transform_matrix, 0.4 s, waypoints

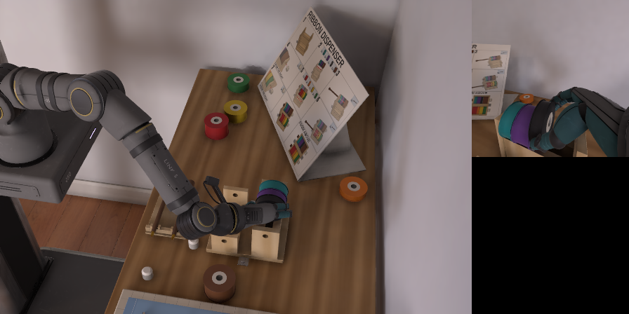R 655 -49 99, 12 72 -68, 99 -1 17, 62, tips 12 3 105, 18 77 105, 4 78 105. Base. Camera 724 -825 1024, -13 70 -70, 98 18 0
matrix: -0.117 0.986 0.121 0.655 0.693 -0.006 0.720 -0.049 0.711 0.168 -0.683 0.099; gripper: 0.062; thumb: 0.012 0.003 0.105; index: 0.018 0.077 0.105; middle: 0.004 0.078 0.105
base: 0.000 0.000 0.000

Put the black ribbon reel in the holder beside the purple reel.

matrix: -0.123 0.984 0.127 0.655 0.692 -0.007 0.721 -0.048 0.711 0.176 -0.681 0.081; gripper: 0.047; thumb: 0.016 0.047 0.094; index: 0.017 0.047 0.101; middle: 0.005 0.064 0.104
